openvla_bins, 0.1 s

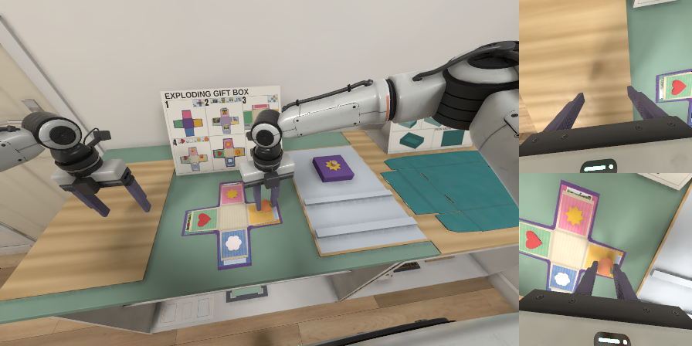R 19 93 548, 1 71 71, 96 -21 20, 37. L -385 104 520, 0 70 71, 99 -10 10, 104. Base. Head -10 45. Camera 505, 0 -71 -71

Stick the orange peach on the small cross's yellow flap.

124 129 129 129 134 134 66 128 128 128 128 128 128 206 128 128 128 128 128
